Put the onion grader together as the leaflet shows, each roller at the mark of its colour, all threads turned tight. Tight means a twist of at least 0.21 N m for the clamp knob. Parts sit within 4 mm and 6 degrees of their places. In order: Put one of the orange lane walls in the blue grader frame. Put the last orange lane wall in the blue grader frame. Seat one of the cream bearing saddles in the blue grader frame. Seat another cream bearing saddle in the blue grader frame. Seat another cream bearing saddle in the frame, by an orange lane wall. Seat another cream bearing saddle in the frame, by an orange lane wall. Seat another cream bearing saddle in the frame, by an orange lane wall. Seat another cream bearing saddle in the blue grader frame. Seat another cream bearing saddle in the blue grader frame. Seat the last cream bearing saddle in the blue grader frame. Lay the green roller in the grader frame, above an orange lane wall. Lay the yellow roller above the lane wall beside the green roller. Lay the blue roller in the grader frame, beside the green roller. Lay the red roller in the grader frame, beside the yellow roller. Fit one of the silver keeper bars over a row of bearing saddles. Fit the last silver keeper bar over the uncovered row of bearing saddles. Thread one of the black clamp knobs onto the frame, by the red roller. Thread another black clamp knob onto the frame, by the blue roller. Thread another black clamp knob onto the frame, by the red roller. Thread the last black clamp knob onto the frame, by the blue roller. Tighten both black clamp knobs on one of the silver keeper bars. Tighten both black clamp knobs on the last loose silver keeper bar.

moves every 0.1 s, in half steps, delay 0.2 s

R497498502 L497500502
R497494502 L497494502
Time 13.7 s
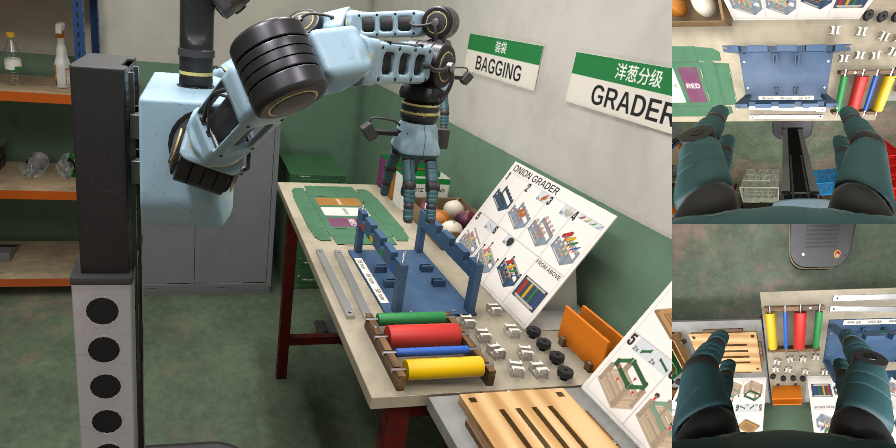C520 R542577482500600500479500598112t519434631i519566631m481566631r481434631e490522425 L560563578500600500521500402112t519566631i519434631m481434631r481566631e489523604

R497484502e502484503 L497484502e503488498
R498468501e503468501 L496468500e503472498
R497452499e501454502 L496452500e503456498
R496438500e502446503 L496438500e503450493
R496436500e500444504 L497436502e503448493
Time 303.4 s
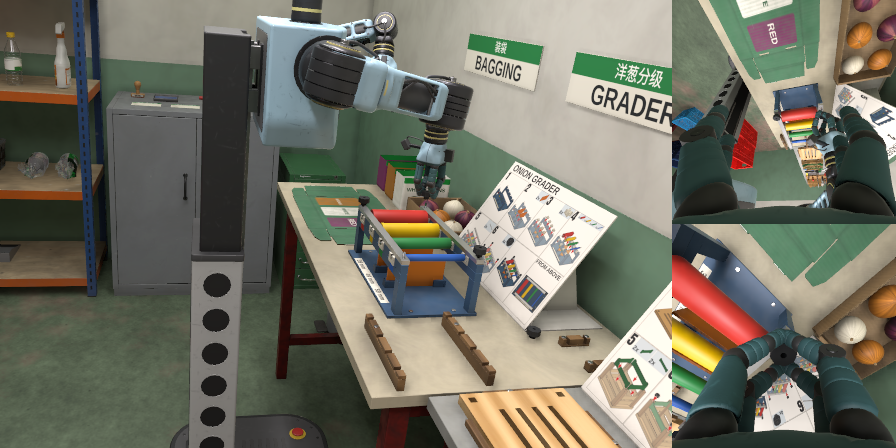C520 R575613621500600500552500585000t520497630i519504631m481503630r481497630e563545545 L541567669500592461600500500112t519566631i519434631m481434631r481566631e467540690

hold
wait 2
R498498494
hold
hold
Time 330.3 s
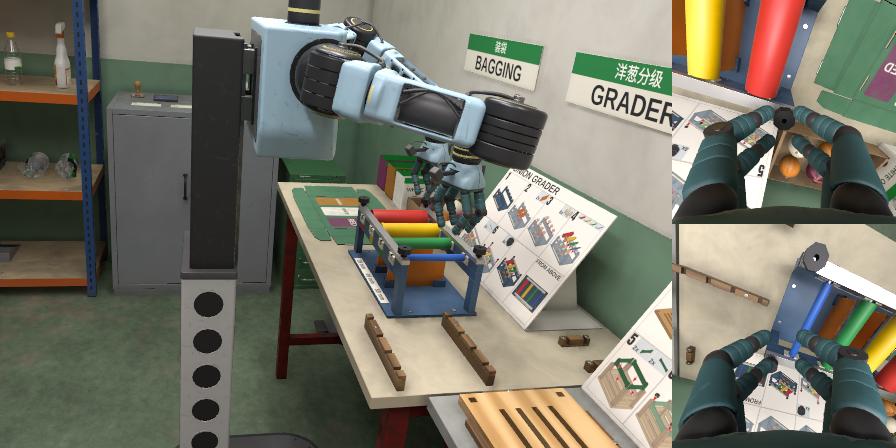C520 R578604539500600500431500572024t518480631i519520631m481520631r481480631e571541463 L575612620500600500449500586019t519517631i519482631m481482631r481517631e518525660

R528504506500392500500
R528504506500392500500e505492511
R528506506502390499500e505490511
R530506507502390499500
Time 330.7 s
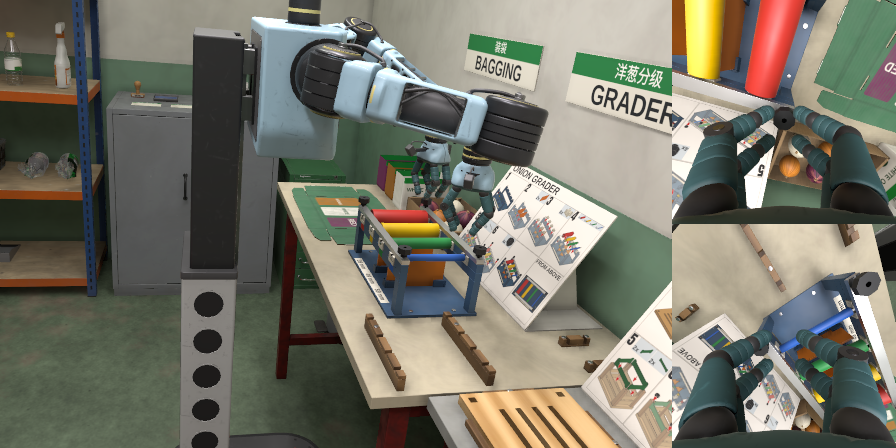C520 R583605540500600500402500518024t518480631i519520631m481520631r481480631e572540465 L575612620500600500449500586019t519517631i519482631m481482631r481517631e518525660

R530510507501390497500
R529512505499392498500
R528516506499394498500
R527520504500398500500
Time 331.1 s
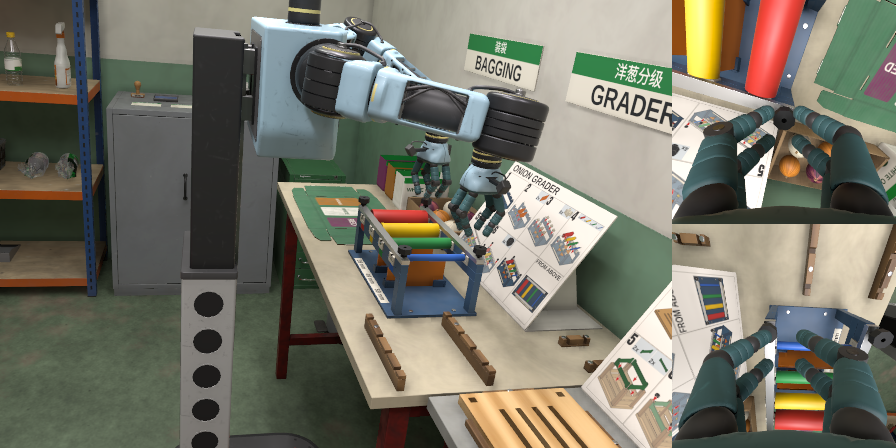C520 R589607542500600500410500457024t518480631i519520631m481520631r481480631e573540468 L575612620500600500449500586019t519517631i519482631m481482631r481517631e518525660

R522528505500416500500
R517534504502436499500
R508526502501460497500
hold
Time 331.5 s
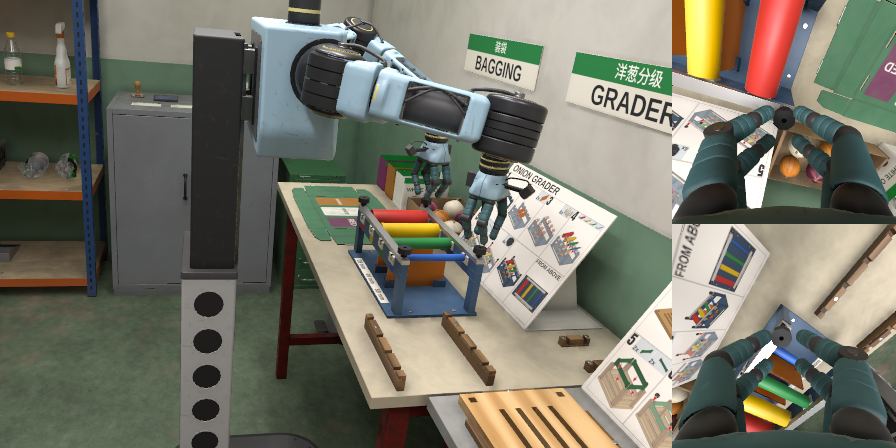C520 R593611543500600500442500418024t518480631i519520631m481520631r481480631e573541470 L575612620500600500449500586019t519517631i519482631m481482631r481517631e518525661

R499504498
R499500498500498500500
R499500498e501494502
hold
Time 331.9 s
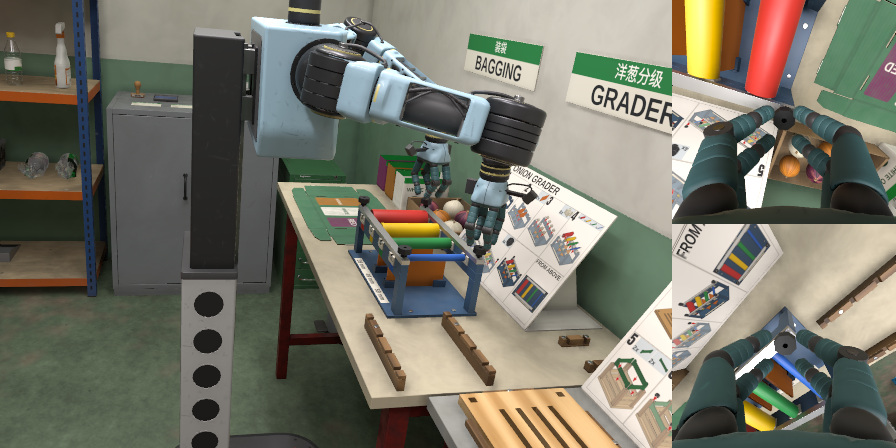C520 R594613543501600500450500414024t518480631i519520631m481520631r481480631e573542471 L575612620500600500449500586019t519517631i519482631m481482631r481517631e518525661

hold
hold
hold
hold
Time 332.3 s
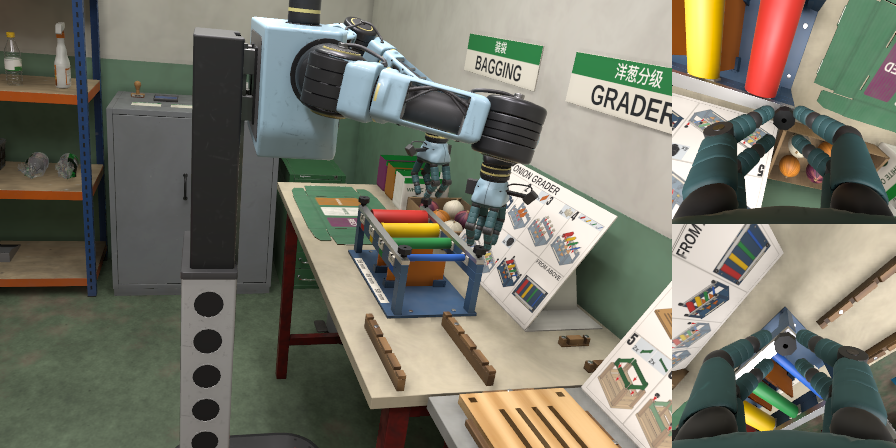C520 R594613543500600500450500414024t518480631i519520631m481520631r481480631e573541471 L575612620500600500449500586019t519517631i519482631m481482631r481517631e518525661

hold
R497500499
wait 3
R496510498 L497510499
R495520496 L496520498
R495526496 L496528498
R496526498 L496528498
hold
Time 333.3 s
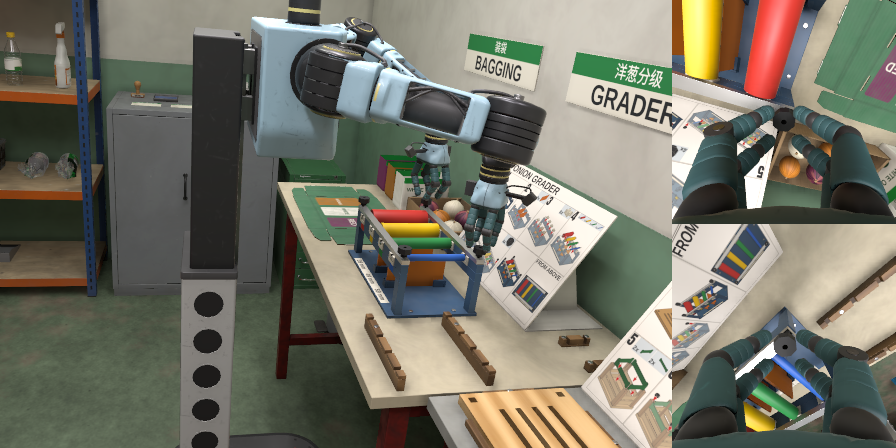C520 R593615543500600500450500414024t518480631i519520631m481520631r481480631e573543471 L575614621500600500449500586019t519517631i519482631m481482631r481517631e519526660

L497508499
R499502498 L497502499
hold
hold
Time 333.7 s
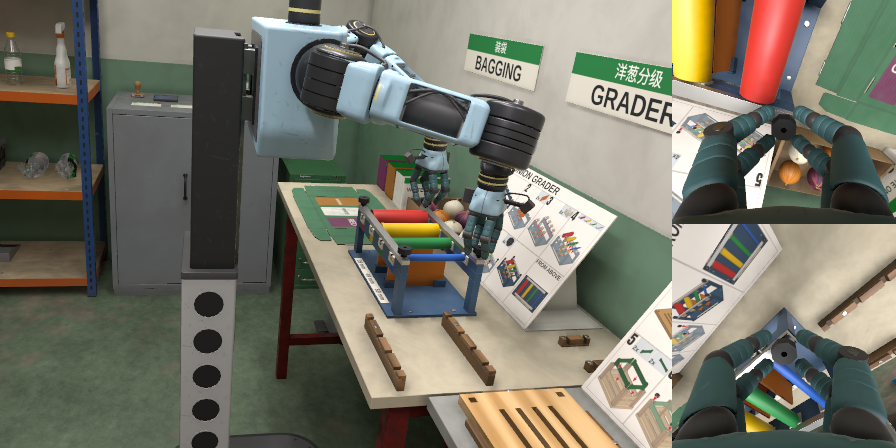C520 R593618543500600500450500414024t518480631i519520631m481520631r481480631e573544471 L575618620500600500449500586019t519517631i519482631m481482631r481517631e519527660

hold
R497500499500504500500t500506500i500496500m500495500r500505500 L499498498500504500500t500496500i500505500m500505500r500496500
R497498499500506500500 L499498498500508500500
R497498499500510500500t500506500i500496500r500505500 L499498498500510500500t500496500i500505500m500505500
R498498497502516499500t500506500i500496500m500495500r500505500 L497500499500516500500t500496500i500505500m500505500r500496500
R498500497502552499500t500506500i500496500m500495500r500505500 L496500498500552500500t500496500i500505500m500505500r500496500
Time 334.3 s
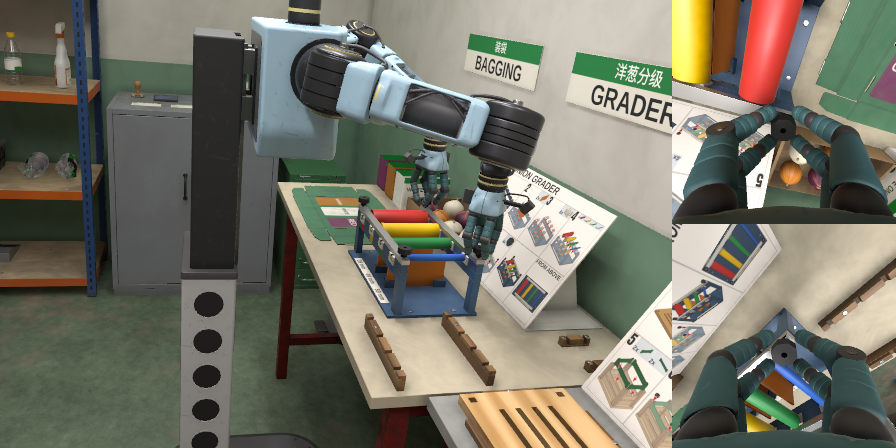C520 R593618543500600500448500415017t518485631i519518631m481517631r481483631e573544471 L575618621500600500452500587012t519514631i519486631m481486631r481514631e519527660

R498500497502592499500t500506500i500496500r500505500 L496500498500592500500t500496500i500505500m500505500e503498498
R497500499500622500500t500500499i500496500m500495500r500505500 L499498498500622500500t500496500i500500499m500501500r500496500
R497500499500636500500i500496500m500495500r500505500e499508503 L499498498500636500500t500496500i500499500m500499500r500501500
R497500499500640500500i500496500r500505500 L497498499500640500500t500496500
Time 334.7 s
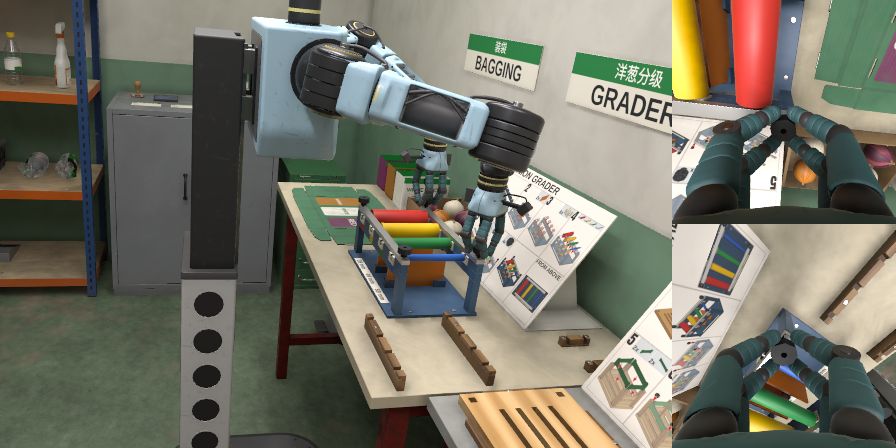C520 R593618543501600500423501437006t519491632i519513631m481512631r481489631e573545471 L575618620500600500483500599003t519509631i519490631m481491631r481511631e519527660

R497498499500640500500i500496500m500495500r500505500 L496498498499642498500t500497498i500508497m500507497r500494497e502500499
R498498497502640499500i500499500m500499500r500501500 L496498498499644498500t500490494i500520490m500520490r500481491
R498498497502640499500t500509497i500489495m500488494r500512494 L496498498499644498500t500483490i500530483m500529483r500471484
R496500498502642499500t500517492i500478487m500477486r500523486 L497498499502642499500t500483490i500529482m500528482r500472483e503500498
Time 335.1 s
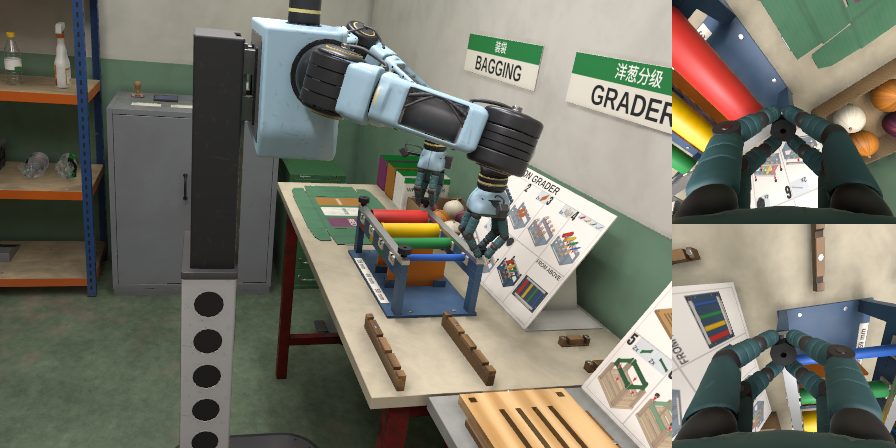C520 R593618543501600500401501510005t519488631i519509631m481508631r481494631e572546471 L575618620500600499558501581000t519506630i519491630m481492630r481509630e519527660

R497500499500642500500t500520490i500472482m500470480r500529480e497510499 L497498499502642499500
R497498499501642502500i500476484m500474483 L497496499502642499500m500522485
R496498498501642502500i500476484m500474482 L497498499500644500500
R496498498502642499500 L498498501499644498500e502500499
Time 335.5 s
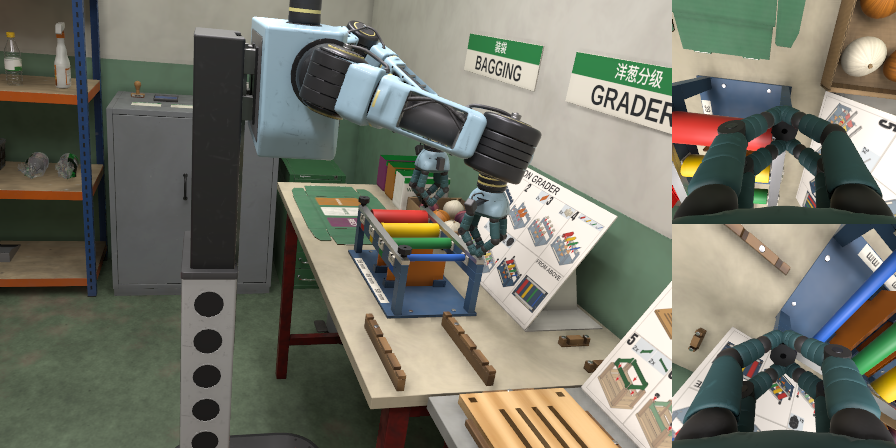C520 R593618543501600500439501579000t519493629i519504629m481504629r481498629e572549471 L575618620500600500599500513000t520501627i519495630m481499628r481505629e520527660

R496498498502642499500 L497498499499642498500
R496498498502640499500 L497498499499642498500
R496498498500640500500i500477485e497514502 L497498499500642500500
R496496498500642500500 L499498498500644500500e505498497
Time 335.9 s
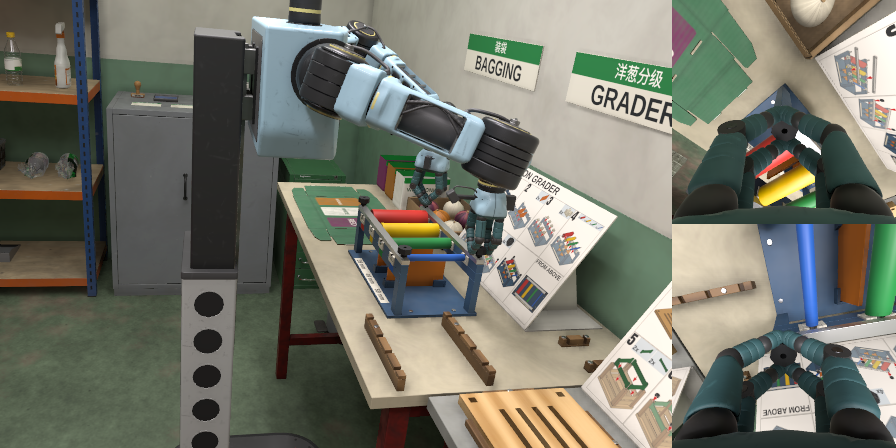C520 R593618543501600500525500597000t519495628i519502628m481504629r481499629e571552470 L575618620500600500571500429000t520501627i519494630m481500628r481506630e519527660

R496496498502642499500r500524483 L499498498500644500500
R494496499502642499500 L499498498500644500500
R496498500503640501500m500473482e496516500 L497498499499642498500
R496498500503640501500 L497498499499642498500e502500499
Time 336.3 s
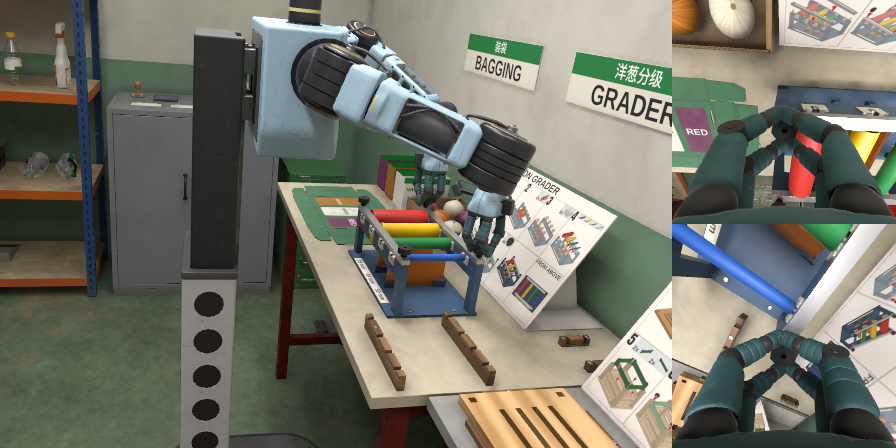C520 R593619543501600499582500558000t520495628i519502628m481505630r481499629e570554470 L575618621500600500507500400000t520501627i519494630m481500628r481506630e520527660

R496498500503642501500 L497498499500642500500
R496498500502642499500 L496498498500642500500
R496498500502642499500 L496498498500642500500i500528481
R496498500502640499500 L496498498500644500500e503500498
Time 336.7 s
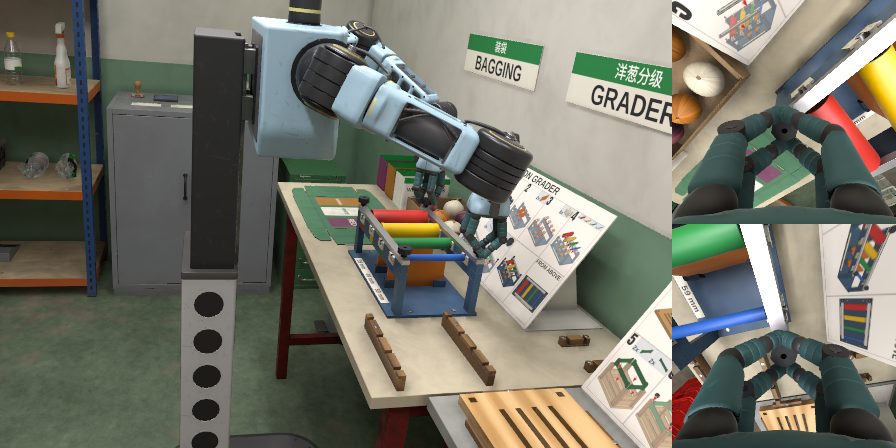C520 R593619542500600500598500481000t520495628i519502628m481505630r481499629e569556470 L575618621500600500432500426000t520500627i519494631m481500628r481506630e519527660

R496498500502640499500 L496498498500644500500t498489494
R497498499502642499500e493520504 L496498498500644500500
R497498499502634499500 L496498498500636500500
R497498499500596500500 L496498498500598500500e505496497
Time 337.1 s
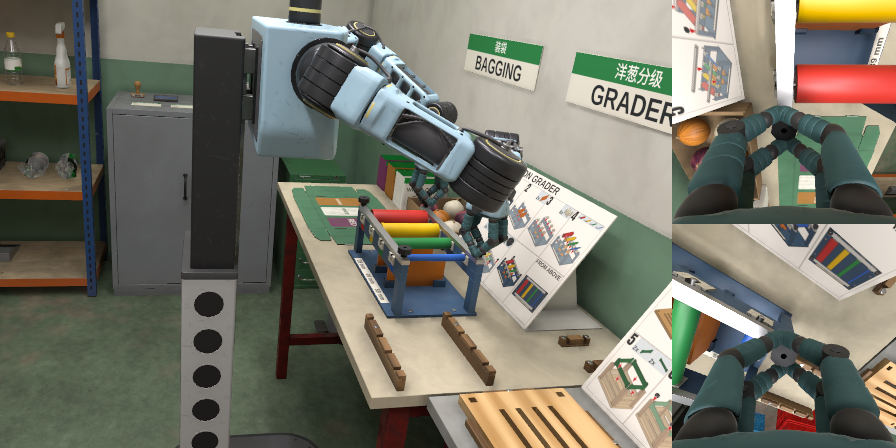C520 R593619542500600500554500416000t520495628i519502628m481505630r481499629e567560470 L575618620500600500400500499000t520500627i519493631m481500628r481506630e519528660

R497498499500554500500
hold
Lm500522485r500473482
Rt499512493i500482488m500475484r500521486
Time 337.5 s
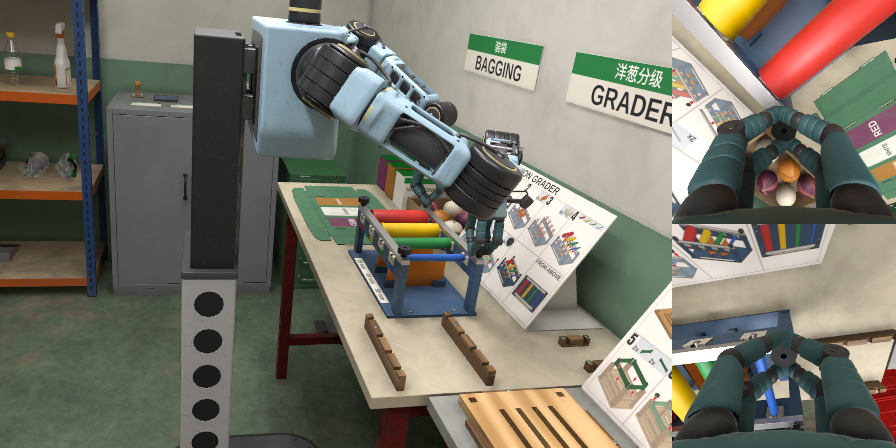C520 R593619542500600500505500400000t520495628i519502628m481505630r481499628e567562471 L575618620500600500413500549000t520500627i519493631m481500628r481506630e520527660

Rt499509496i500486493m500480489r500516491
R497496499502498499500t499507497i500489494m500483491r500514492 L497498499500498500500t499491495i500526483m500519487r500476485
R497498499502494499500t499500500i500499499m500494496r500502498 L497498499500494500500t499501500i500513492m500506496r500489493
R497498499500492500500t499491502i500510502m500507500r500489501 L497498499500490500500t499513504i500496499m500490502r500505500
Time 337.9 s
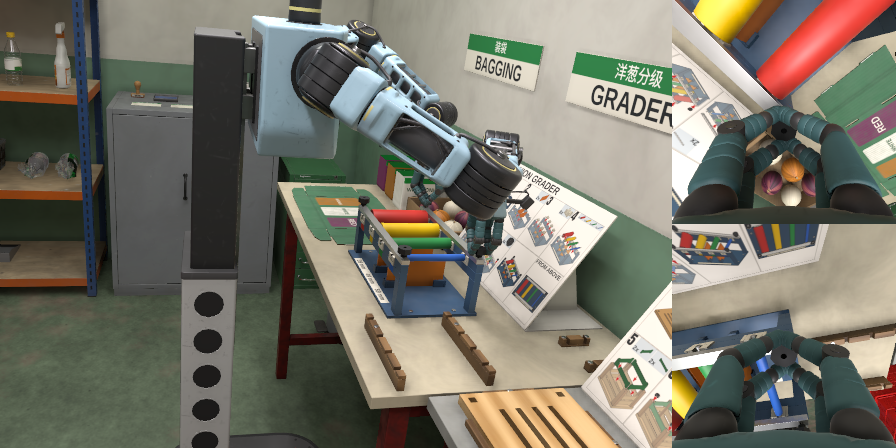C520 R593619542500600500504500400000t520495628i519502628m481505630r481499629e567562470 L575618620500600500413500550000t520500627i519493631m481500628r481506630e520527660

R497498499500490500500t499489502i500514503m500512501r500485502 L496498498500490500500t499517504i500490500m500484503r500511501
R497498499499468498500t499488502i500516503m500513502r500484503 L496498498500466500500t499517504i500487501m500482503r500513502
R497498499499426498500t500494501i500513502m500511501r500486502 L497498499500426500500t499513502i500489501m500484503r500511502
R499498498500390500500i500507501m500504501r500495501 L499498498502388499500t500503501i500495501r500504501
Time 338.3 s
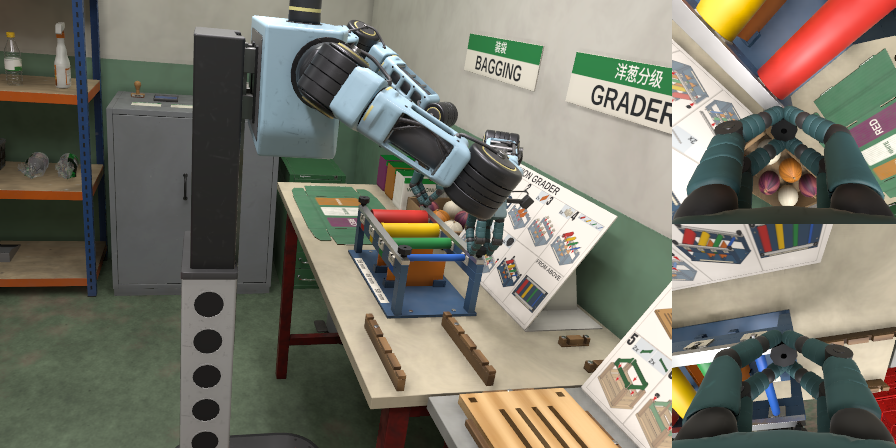C520 R593618543500600500509500400008t519487630i519511630m481512630r481489630e567562470 L575618621500600500411500546007t519512630i519489630m481491629r481511630e520527660

R499498498500368500500t500501500i500501500m500501500r500499500e512478500 L499498498502366499500t500499500i500500501m500499500r500500501e503500498
R499500498500362500500t500501500i500498500m500498500r500502500 L499500498500358500500t500497500m500502500r500499500
R499500498500358500500i500497500r500502500 L497500499500356500500i500502500m500503500r500499500
R497498499498358501500 L497498499500354500500e502500499
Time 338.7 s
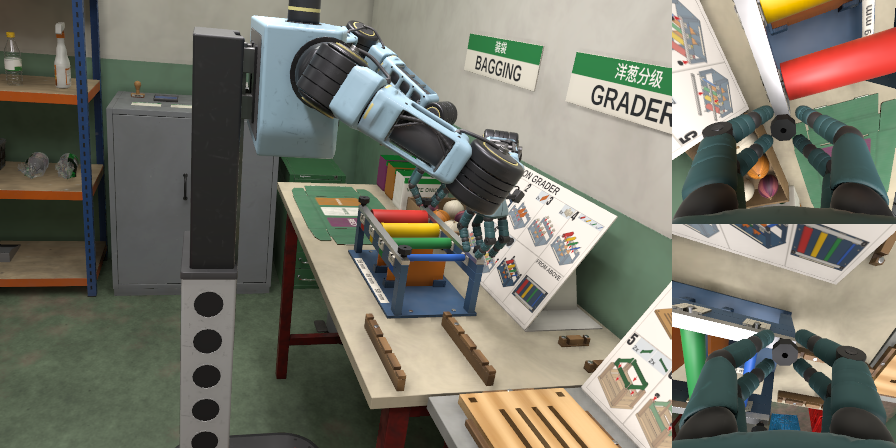C520 R593618543501600500564499423020t519483631i519519631m481518631r481482631e568559470 L575618620500600500401500486020t519518631i519482631m481480631r481518632e520527660

R497498499498358501500 L497498499500354500500
R497498499500358500500e509476499 L499498498500354500500m500501500
R498500497500356500500 L499498498500356500500e503500498
R499498498500356500500 L499498498500356500500
